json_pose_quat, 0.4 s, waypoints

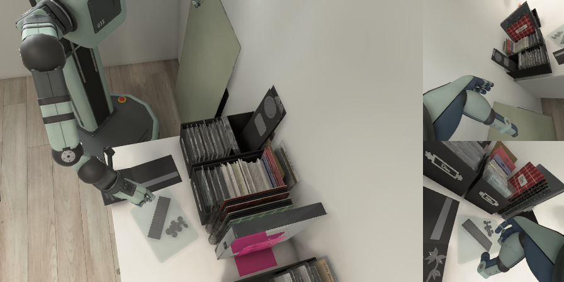R 550 -437 119, 0 0 -100, 96 28 0, 30, tips 13 10 91, 13 69 91, 5 36 62, -8 34 55. L 378 77 424, 0 0 -100, -100 0 0, 81, tips 13 10 103, 18 -89 104, 3 -89 105, -11 -90 102. Camera 797 -655 1031, -15 48 -86, 87 48 12
{"right": {"position": [0.550, -0.437, 0.119], "rotation": [0.002, -0.598, -0.801, 0.000], "gripper": 0.030, "thumb": [0.013, 0.010, 0.091], "index": [0.013, 0.069, 0.091], "middle": [0.005, 0.036, 0.062], "ring": [-0.008, 0.034, 0.055]}, "left": {"position": [0.378, 0.077, 0.424], "rotation": [0.001, -0.707, 0.707, 0.000], "gripper": 0.081, "thumb": [0.013, 0.010, 0.103], "index": [0.018, -0.089, 0.104], "middle": [0.003, -0.089, 0.105], "ring": [-0.011, -0.090, 0.102]}}

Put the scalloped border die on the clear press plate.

{"right": {"position": [0.528, -0.441, 0.141], "rotation": [0.005, -0.597, -0.802, 0.001], "thumb": [0.013, 0.009, 0.091]}}
